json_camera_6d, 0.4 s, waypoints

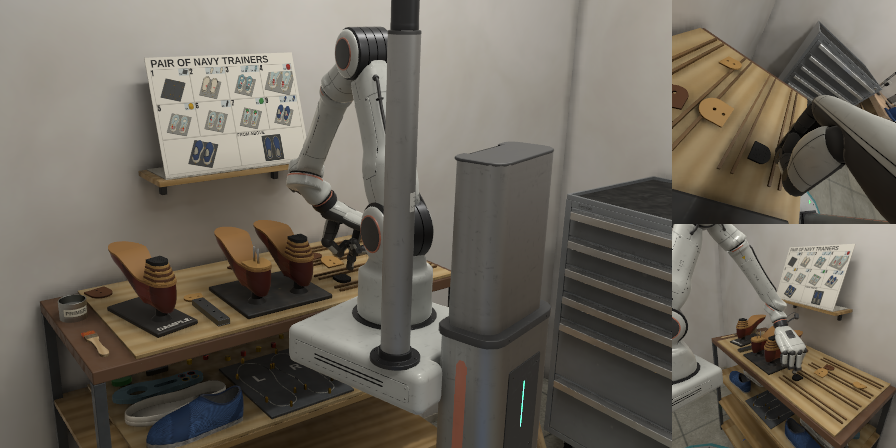R 34 106 1919, 0 96 29, 89 -13 44, 0, tips 34 65 116, 24 71 178, 8 62 110, -14 57 94, -32 54 89. Base. Camera 717, 0 -96 -29
{"arm": {"position": [0.034, 0.106, 1.919], "rotation": [-0.457, -0.262, 0.850, 0.889, -0.132, 0.438], "gripper": 0.000, "thumb": [0.034, 0.065, 0.116], "index": [0.024, 0.071, 0.178], "middle": [0.008, 0.062, 0.110], "ring": [-0.014, 0.057, 0.094], "little": [-0.032, 0.054, 0.089]}, "base": [0.000, 0.000, 0.000]}

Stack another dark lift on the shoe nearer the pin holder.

{"arm": {"position": [0.000, 0.068, 1.904], "rotation": [-0.551, -0.229, 0.803, 0.835, -0.141, 0.533], "gripper": 0.000, "thumb": [0.031, 0.063, 0.114], "index": [0.024, 0.069, 0.177], "middle": [0.008, 0.062, 0.105], "ring": [-0.014, 0.057, 0.094], "little": [-0.032, 0.055, 0.084]}, "base": [0.000, -0.001, 0.000]}
